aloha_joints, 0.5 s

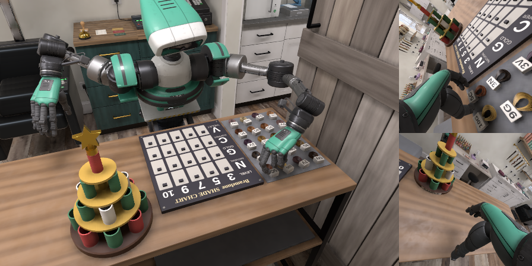R joints 79 131 -32 129 106 -73 35, 367 -436 1024, 1 -1 -100, 92 -38 1, 96, tips 15 -12 123, 21 106 124, 4 106 125, -13 107 122, -28 104 102. L joints 114 40 -86 65 119 -73 -66, 670 171 899, 18 1 -98, -7 100 0, 41, tips 15 -18 124, 24 -75 125, 6 -75 125, -10 -40 66, -21 -39 60. Torso joints 116. Base. Camera 1183 -271 1503, -75 28 -60, 35 94 0
[1.985, 0.699, -1.499, 1.138, 2.084, -1.278, -1.154, 0.43, 0.015, -0.018, 0.124, 0.024, -0.075, 0.125, 0.006, -0.075, 0.125, -0.010, -0.040, 0.066, -0.021, -0.039, 0.060, 1.386, 2.285, -0.557, 2.249, 1.853, -1.268, 0.616, 1.00, 0.015, -0.012, 0.123, 0.021, 0.106, 0.124, 0.004, 0.106, 0.125, -0.013, 0.107, 0.122, -0.028, 0.104, 0.102, 0.116, 0.000, 0.000, 0.000]

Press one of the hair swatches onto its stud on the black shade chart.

[1.964, 0.714, -1.503, 1.170, 2.065, -1.243, -1.139, 0.43, 0.015, -0.019, 0.124, 0.024, -0.074, 0.125, 0.006, -0.074, 0.125, -0.010, -0.040, 0.066, -0.021, -0.039, 0.060, 1.386, 2.285, -0.557, 2.249, 1.853, -1.268, 0.616, 1.00, 0.015, -0.012, 0.123, 0.021, 0.106, 0.124, 0.004, 0.106, 0.125, -0.013, 0.107, 0.122, -0.028, 0.104, 0.102, 0.116, 0.000, 0.000, 0.000]
